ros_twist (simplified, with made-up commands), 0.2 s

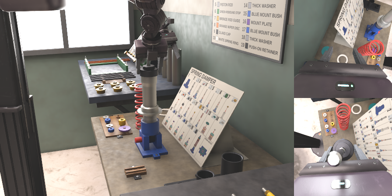R 432 -38 323, -8 46 -88, 99 17 0, 68. L 545 314 301, 30 -51 -81, -86 -50 0, 66. Base. Camera 424 -1138 575, 0 95 -31, 100 -1 -3

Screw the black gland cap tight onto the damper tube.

right_twist: {linear: {x: -0.005, y: 0.001, z: 0.000}, angular: {x: -0.01, y: 0.00, z: -1.70}}
right_gripper: {position: 0.056}
left_twist: {linear: {x: 0.000, y: 0.000, z: 0.000}, angular: {x: 0.00, y: 0.00, z: 0.00}}
left_gripper: {position: 0.066}
cmd_vel: {linear: {x: 0.000, y: 0.000}, angular: {z: 0.00}}
